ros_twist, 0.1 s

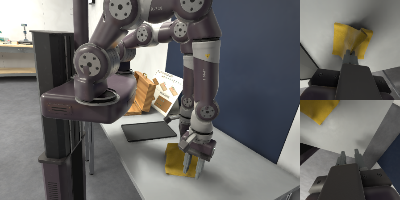R 378 -221 156, -1 1 -100, 87 -50 -1, 29. L 385 13 95, 0 0 -100, -1 -100 0, 4. Base. Camera 225 -722 562, -1 94 -34, 99 4 9

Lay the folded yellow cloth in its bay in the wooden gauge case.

right_twist: {linear: {x: -0.003, y: 0.000, z: 0.001}, angular: {x: 0.00, y: 0.00, z: 0.00}}
right_gripper: {position: 0.029}
left_twist: {linear: {x: -0.050, y: 0.086, z: 0.179}, angular: {x: -0.06, y: 0.10, z: 0.04}}
left_gripper: {position: 0.005}
cmd_vel: {linear: {x: 0.000, y: 0.000}, angular: {z: 0.00}}
